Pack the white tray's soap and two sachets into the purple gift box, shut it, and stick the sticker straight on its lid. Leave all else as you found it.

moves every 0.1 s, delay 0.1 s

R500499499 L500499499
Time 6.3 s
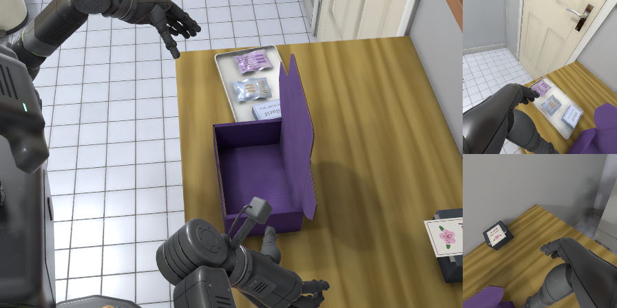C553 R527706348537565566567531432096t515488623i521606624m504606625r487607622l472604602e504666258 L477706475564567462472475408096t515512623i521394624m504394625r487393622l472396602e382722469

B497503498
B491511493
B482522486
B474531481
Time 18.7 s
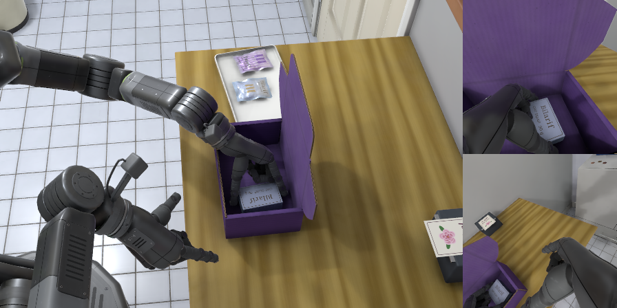C553 R486707363548565559554531422072t515488623i516605624m506543575r490540566l479539560e448665278 L516750407512581443402500479063t514507624i515400625m506457571r491459562l478460555e427735477

Lr500500502
Ll501500501
L499497500
L499488500
L499475501t501498500m500500502r499500502l500501502
L498460504t501492500i501506500
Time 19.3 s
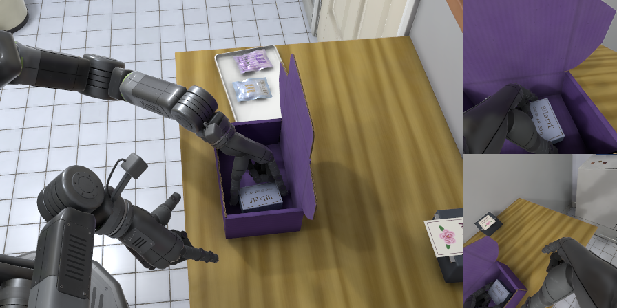C553 R486707363548565559554531422072t515488623i516605624m506543575r490540566l479539560e448665278 L516749407512581443402500479063t514507624i515400626m506457572r491459564l479460557e427735477

L496454510t500489500i500510500e512480510
L495458521501500500500t500489500i500510500
L494470532t500490500i500509500
L493483543t500489500i500510500
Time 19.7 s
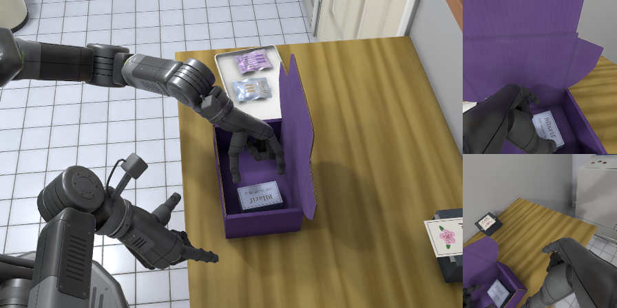C553 R486707363548565559554531422072t515488623i516605624m506543575r490540566l479539560e448665278 L515732411513581443402500478048t515496625i515410626m506457574r490459566l479461559e431728481

L493492551t500490500i500509500
L492496555t500501500i500499500
L492497555501500500500t500496499i500504499m500500499r500500499
L493498554t500501500m500500501r501500500
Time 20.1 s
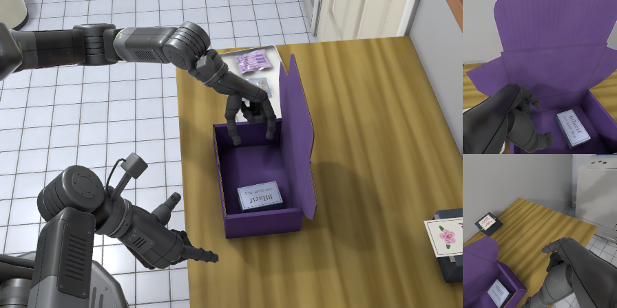C553 R486707363548565559554531422072t515488623i516605624m506543575r490540566l479539560e448666278 L512728431513581443402500478033t515486625i515419626m506457574r490459566l479461559e423723493

L493499555t500497500i500504500
L493500555t500498500i500503500m500500501
L494502554t501492499i501507499m500500498r500500498l500499499
L497509552501500500500t500499500i500502500m500499500r499500500l500500501
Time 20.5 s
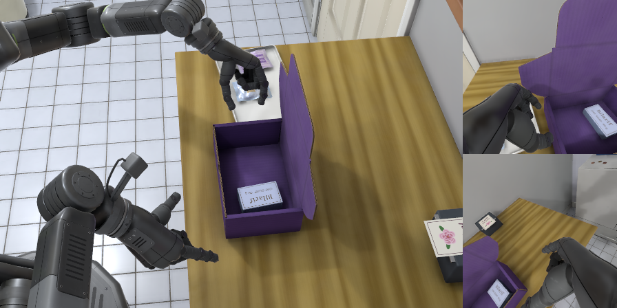C553 R486706363548565559554531422072t515488623i516605624m506543575r490540566l479539560e448666278 L509727454513582444402500478030t515485625i515422625m506457575r491459566l479461559e411718504

L500517549i500499500l500500501
L502525545t499502500m500500501
L505530543501500500500i500498500
L510534535
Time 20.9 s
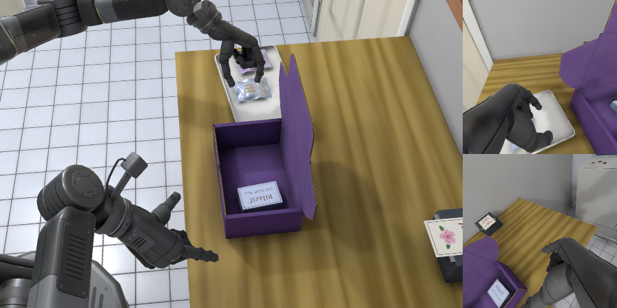C553 R486706363548565559554531422072t515488623i516605624m506543575r490540566l479539560e448666278 L509734475512582444402500479028t515483624i515424625m506456574r490460566l478461560e404716508

L513534526
L509523514
L503508504
hold
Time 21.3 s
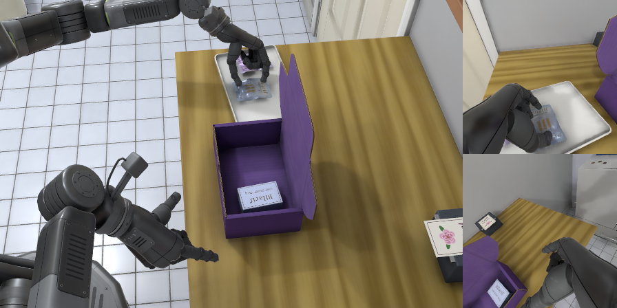C553 R486707363548565558554531421072t515488623i516605624m506543575r490540566l479539560e448666278 L513748487512582445402500479028t515483624i515423625m506457574r490460566l478461560e406720505

hold
hold
L500503499501500501500
L500507499
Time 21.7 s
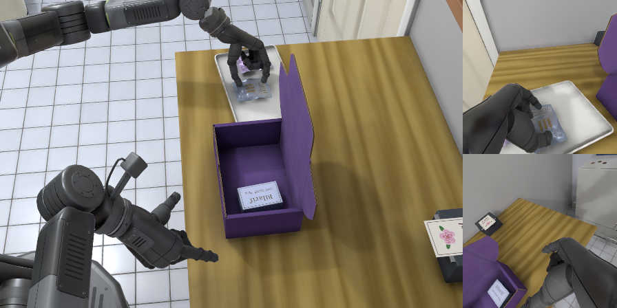C553 R486706363548565558554531421072t515488623i516605624m506543575r490540566l479539560e448666278 L513748487512583445402500479028t515483624i515423625m506457574r490460566l478461560e406720505

L499509498
L499508498
L499504498
hold
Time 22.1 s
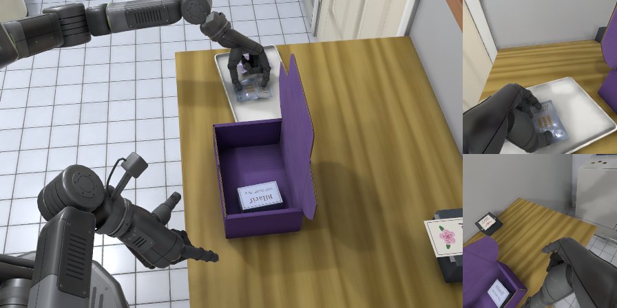C553 R486707363548565558554531421072t515488623i516605624m506543575r490540566l479539560e448666278 L513751487511583446402500479028t515483624i515423625m506457574r490460566l478461560e406721504

hold
hold
Lt500498500i500501500
Lt500492500i500507500
Lt500488500i500511500
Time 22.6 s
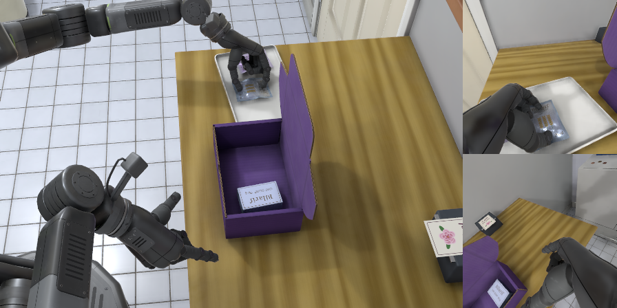C553 R486707363548565558554531422072t515488623i516605624m506543575r490540566l479539560e448666278 L513751487512583446402500479027t515482624i515424625m506457574r490460566l478461560e406721504

Lt500489500i500511500
Lt499490500i500512500
Lt499489500i501513500
Lt499497499i500504499
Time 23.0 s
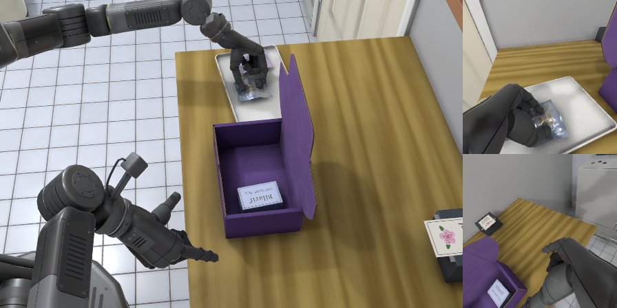C553 R486707363548565558554531421072t515488623i516605624m506543575r490540566l479539560e448666278 L513751487512583446402500479012t516472625i515434626m506457574r490460566l478461560e406721504

Lt500492498i501509498m500500498r500500498l501500498
Lt500491498i501509498m500500497r500500497l501500497
L501494499e502495502
L503488500m500500497r500500497l501500497
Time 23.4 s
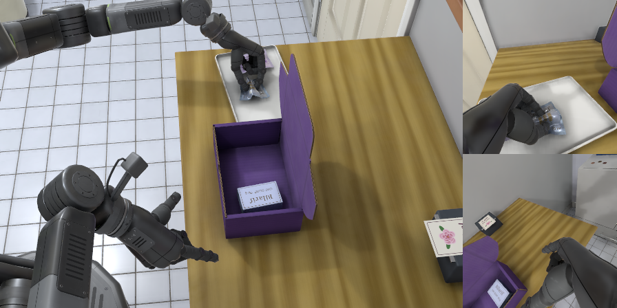C553 R486707363548565558554531421072t515488623i516605624m506543575r490540566l479539560e448666278 L514752486511583446402500479001t517465624i516442625m506457572r490460564l479461558e406721504

L503481501m500500497r500500497
L502478500t499497499i500504499m500500497l500500498
L497475499t499496499m500500497r500499498l500499498
L493474498i501504499r500499498
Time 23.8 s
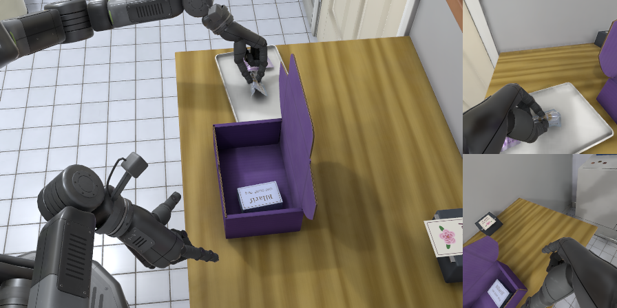C553 R486707363548565558554531421072t515488623i516605624m506543575r490540566l479539560e448666278 L515745487511583446402499479000t516463624i516444625m506456569r490460561l479461555e408718505

L493482499m500499498
L496491499t500497499r500499499l500499499
hold
hold
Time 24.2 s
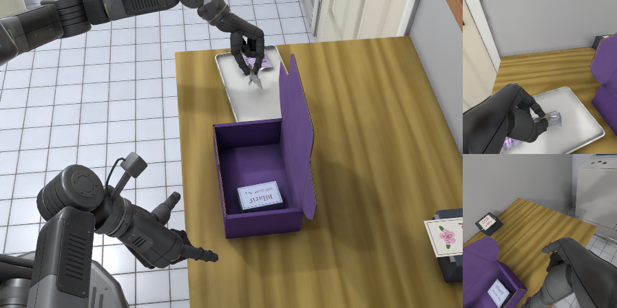C553 R486706363548565558554530421072t515488623i516605624m506543575r490540566l479539560e448665278 L513739487512583446402500479000t516461623i517444625m506455566r490459559l478459554e407716507

Li500504499
hold
hold
hold
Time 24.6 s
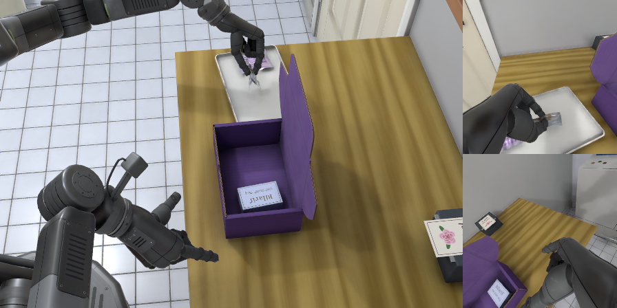C553 R486706363548565558554531421072t515488623i516605624m506543575r490540566l479539560e448666278 L513739487511583446402500479000t516461623i516445625m506455566r490458559l478459553e407716507

hold
hold
hold
Ll500500501
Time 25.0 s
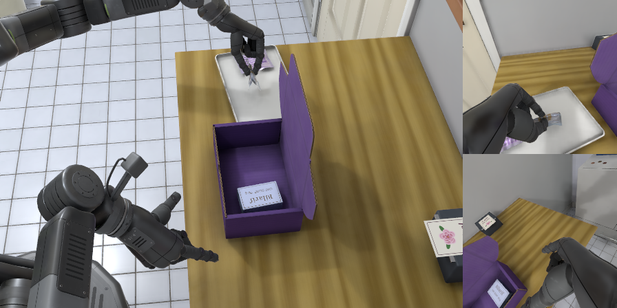C553 R486706363548565558554531421072t515488623i516605624m506543575r490540566l479539560e448666278 L513739487511583446402500479000t516461623i516445625m506455566r490458559l478459553e407716507

Lm500501501
Lr500500501
hold
hold
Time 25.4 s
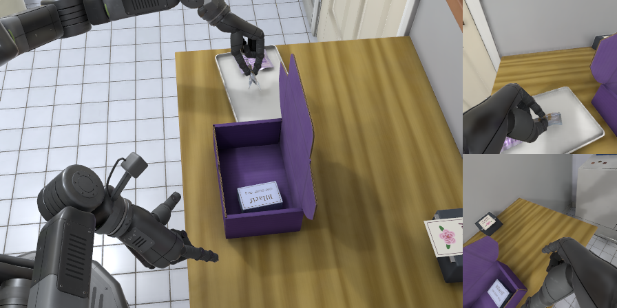C553 R486706363548565558554531421072t515488623i516605624m506543575r490540566l479539560e448666278 L513739487511583446402500479000t516461623i516445625m507456567r490458559l478459554e407716507

hold
Ll501501500
hold
hold
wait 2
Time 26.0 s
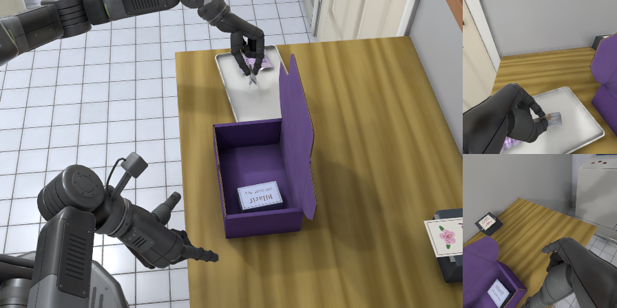C553 R486706363548565558554531421072t515488623i516605624m506543575r490540566l479539560e448666278 L513739487511583446402500479000t516461623i516445625m507456567r490458560l479460554e407716507

hold
hold
hold
hold
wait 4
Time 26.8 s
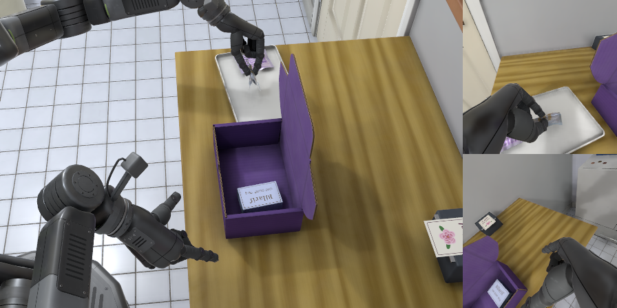C553 R486706363548565558554531421072t515488623i516605624m506543575r490540566l479539560e448666278 L513739487511583446402500479000t516461623i516445625m507456567r490458560l479460554e407716507

hold
hold
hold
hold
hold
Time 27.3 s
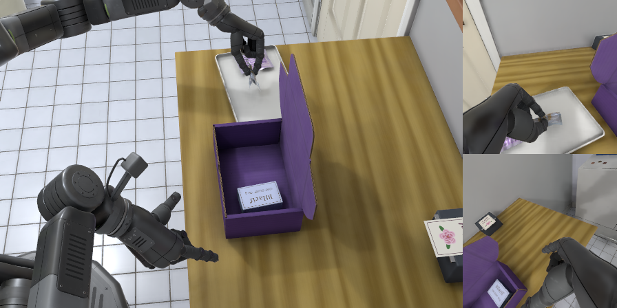C553 R486706363548565558554531421072t515488623i516605624m506543575r490540566l479539560e448666278 L513739487511583446402500479000t516461623i516445625m507456567r490458560l479460554e407716507

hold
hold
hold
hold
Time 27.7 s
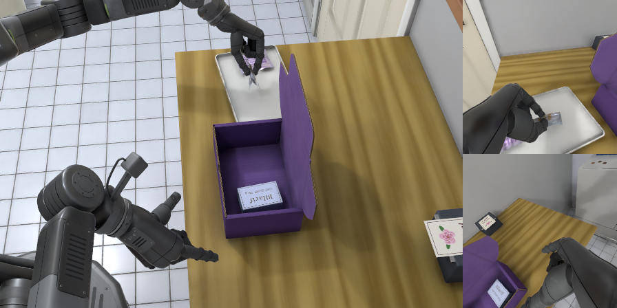C553 R486706363548565558554531421072t515488623i516605624m506543575r490540566l479539560e448666278 L513739487511583446402500479000t516461623i516445625m507456567r490458560l479460554e407716507

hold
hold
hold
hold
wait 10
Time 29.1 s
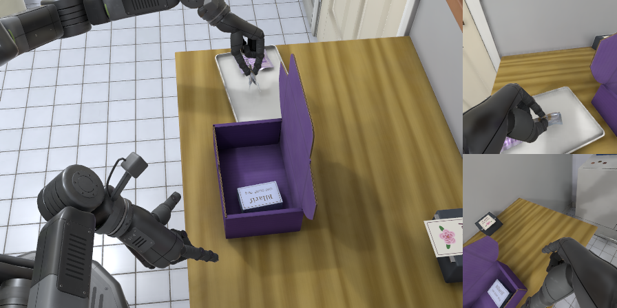C553 R486706363548565558554531421072t515488623i516605624m506543575r490540566l479539560e448666278 L513739487511583446402500479000t516461623i516445625m507456567r490458560l479460554e407716507

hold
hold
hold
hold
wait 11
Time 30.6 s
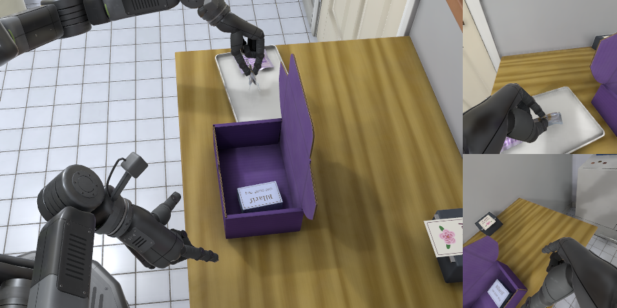C553 R486706363548565558554531421072t515488623i516605624m506543575r490540566l479539560e448666278 L513739487511583446402500479000t516461623i516445625m507456567r490458560l479460554e407716507

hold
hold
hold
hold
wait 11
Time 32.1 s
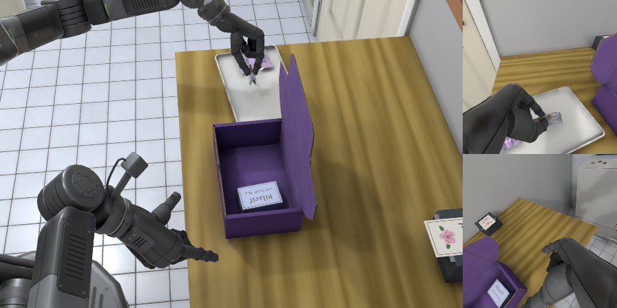C553 R486707363548565558554531421072t515488623i516605624m506543575r490540566l479539560e448666278 L513739487511583446402500479000t516461623i516445625m507456567r490458560l479460554e407716507

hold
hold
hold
Lt500498500
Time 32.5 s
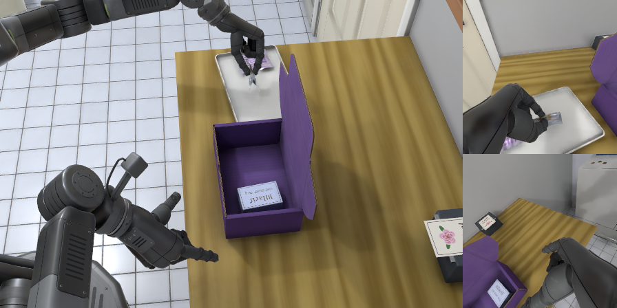C553 R486706363548565558554531421072t515488623i516605624m506543575r490540566l479539560e448666278 L513739487511583446402500479000t516461623i516445625m507456567r490458560l479460554e407716507

hold
hold
Li501503499m500500501
Lt499499500i500502499r500500501l500500501
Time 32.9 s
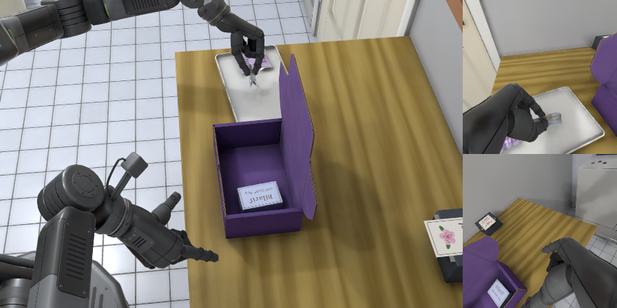C553 R486707363548565558554531421072t515488623i516605624m506543575r490540566l479539560e448666278 L513739487511583446402500479000t516462624i516445625m507456567r490458560l479460554e407716507

Lm500500502r500501502
Lt499500500i500501500m500500502l500500502
Lm500500502r500501502
Li500501500m500500502r500500502l500501502
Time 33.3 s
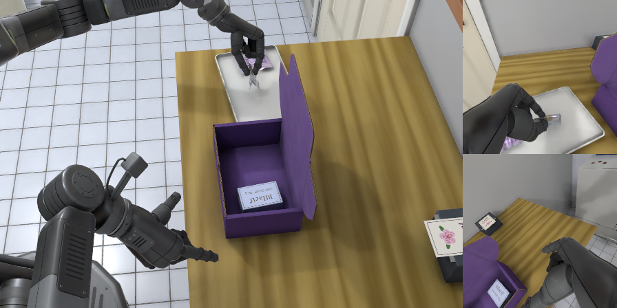C553 R486706363548565558554531421072t515488623i516605624m506543575r490540566l479539560e448666278 L513739487511583446402500479000t515462624i516444625m507457569r490459562l479460555e407716507

Lm500500502
Lm500500502
Lr500500501l501500501
hold
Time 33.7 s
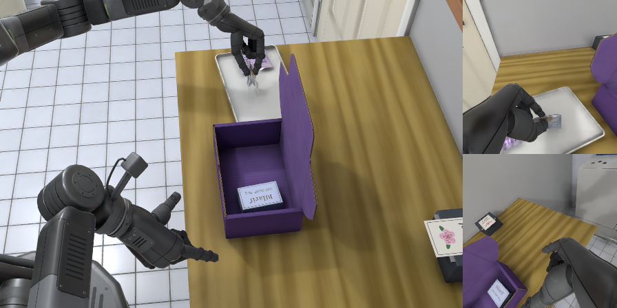C553 R486707363548565558554531421072t515488623i516605624m506543575r490540566l479539560e448666278 L513739487511583446402500479000t515463624i516444626m507457572r490459563l478461557e407716507

L495489486501500500500m500500501r500500501
L489475467502500500500
L484466455503500500500
L484466451503500501500
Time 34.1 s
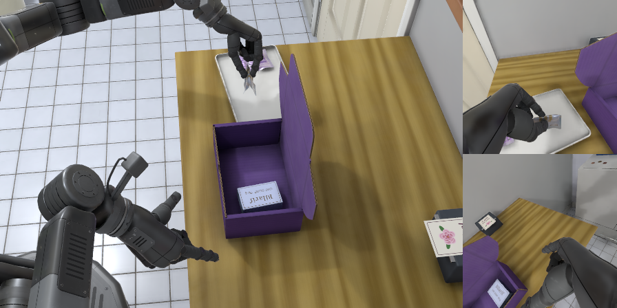C553 R486707363548565558554530421072t515488623i516605624m506543575r490540566l479539560e448666278 L510733478512584447402500479000t515463624i516444626m507457573r490459564l479461558e406715508

L490473448503500501500
L497482446503500501500r500500501l500500501
L503490442502500501500
L506495440502500500500
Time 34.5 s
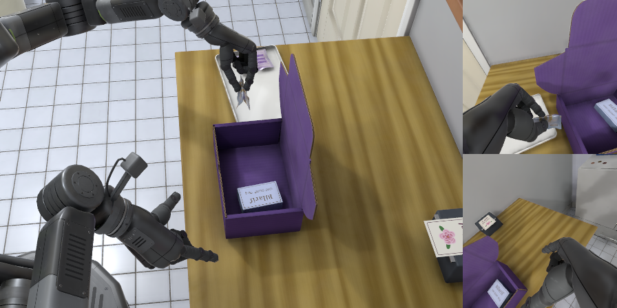C553 R486706363548565558554530421072t515488623i516605624m506543575r490540566l479539560e448666278 L507724460511586451402500478000t515463624i516444626m507457573r490459565l479461558e410714506

L508498439503501500500
L508499440503501500500
L508504447502500500500
L508513456502499500500
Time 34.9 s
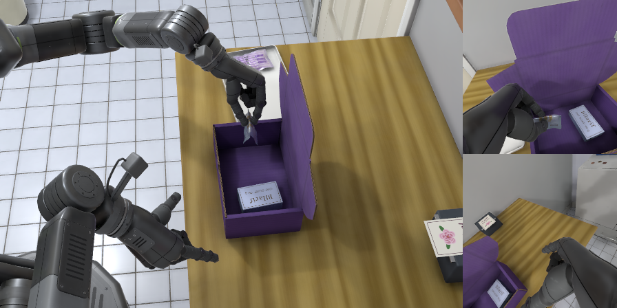C553 R486707363548565558554531421072t515488623i516605624m506543575r490540566l479539560e448665278 L511724433510588454402500479000t515463624i516444626m507457573r490459565l479461559e425718495

L509525469
L509536481
L507540490
L504536495e494512496
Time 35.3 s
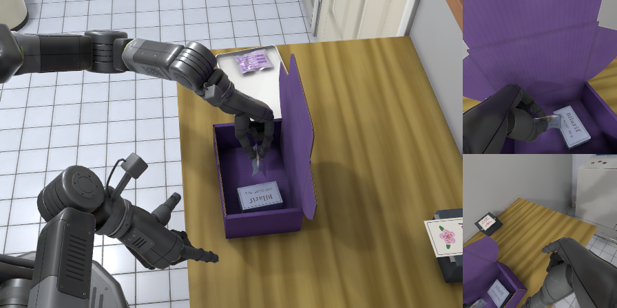C553 R486707363548565559554531422072t515488623i516605624m506543575r490540566l479539560e448665278 L515736421510589456402500478000t515463624i516444626m507457573r490459565l479461559e431724485

L502527498
L500521499500500500500t501500500
L499512499t501503500i500498500
L499504500t500511501i499489501m500500501
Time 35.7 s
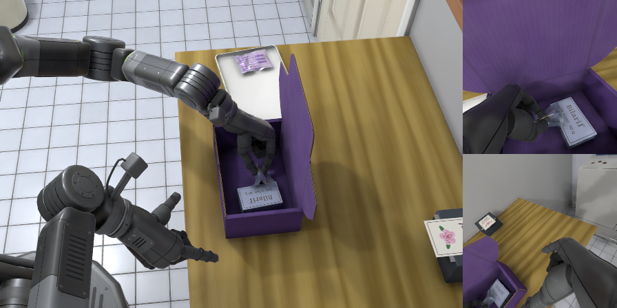C553 R486706363548565559554531422072t515488623i516605624m506543575r490540566l479539560e448666278 L516747420510589455402500478000t515463624i516444626m507457573r490459565l479461559e428728484

Lt500518500i499481500
L499499500t500517500i499482499r500500501
Li500488499
Li500495500
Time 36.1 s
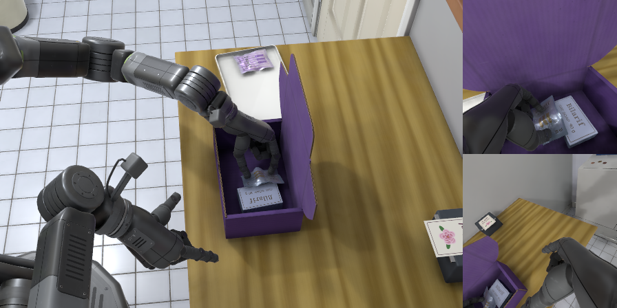C553 R486706363548565559554531422072t515488623i516605624m506543575r490540566l479539560e448666278 L516748420510589455402500478024t515481625i515426625m507457574r490459566l479461559e428728484

Li500499500
hold
hold
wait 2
L499486500
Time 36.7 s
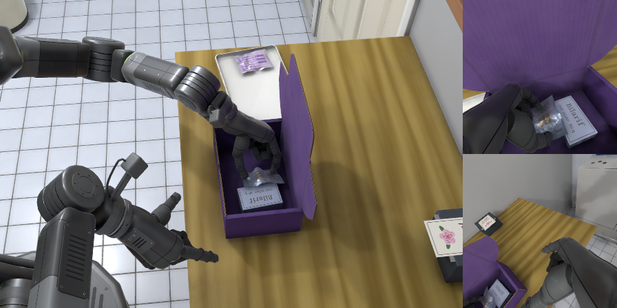C553 R486707363548565559554531422072t515488623i516605624m506543575r490540566l479539560e448666278 L516748420510589455402500478028t515484624i515423625m507457574r490459566l479461559e428728484

L498473501
L495460507
L490456515499499500500
L489462529498498499500
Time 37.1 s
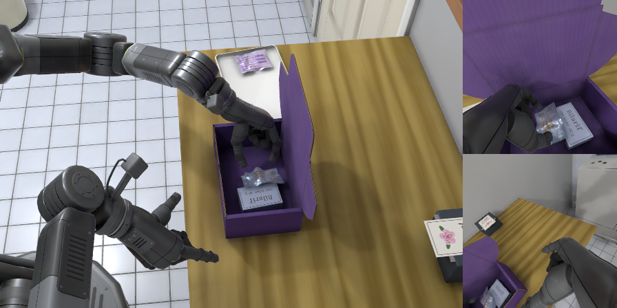C553 R486707363548565559554531422072t515488623i516605624m506543575r490540566l479539560e448666278 L515736422510589455402500478028t515484624i515423625m507457574r490459566l479461559e430725485

L490477541498498499500
L491489551498498500500
L491495556498499500500e468486532
L492497559498499500500
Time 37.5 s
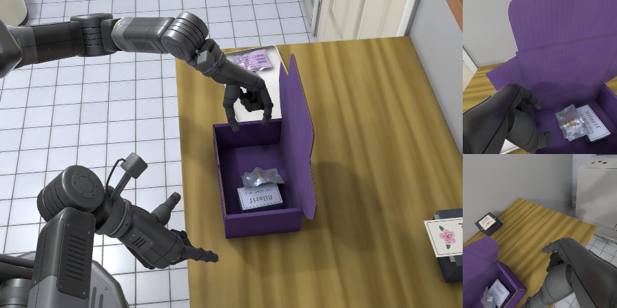C553 R486707363548565559554531422072t515488623i516605624m506543575r490540566l479539560e448666278 L511728440512588453403500475028t515484624i515423625m507457574r490459566l479461559e423720495

L493498559498498499500
L494502558498498499500
L496506556
L499511556499499500500
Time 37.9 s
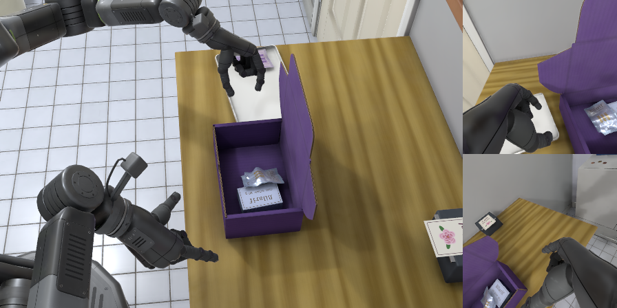C553 R486706363548565559554531422072t515488623i516605624m506543575r490540566l479539560e448665278 L509728461514586451404500473028t515484624i515423625m507457574r490459566l479461559e409714506

L502515555498498500500
L503517556
L503518555499498499500
L503518554499498499500
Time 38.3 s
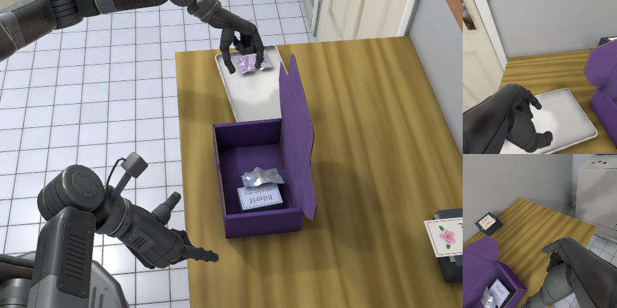C553 R486707363548565558554531422072t515488623i516605624m506543575r490540566l479539560e448666278 L509735488515585449404500471028t515484624i515423625m507457574r490459566l479461559e402712510

L504519553499498499500
L508524544499499500500
L512527533499499500500
L509520517
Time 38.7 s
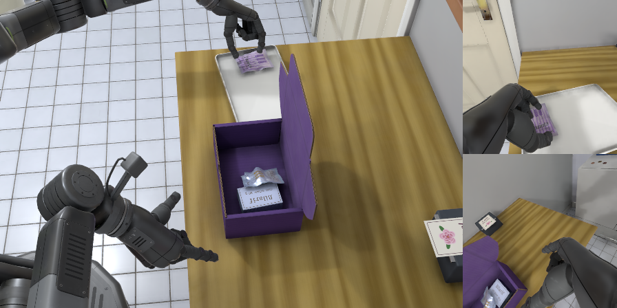C553 R486706363548565558554530421072t515488623i516605624m506543575r490540566l479539560e448665278 L512744508517583447405500470028t515484624i515423625m507457574r490459566l479461559e404713509

hold
hold
hold
hold
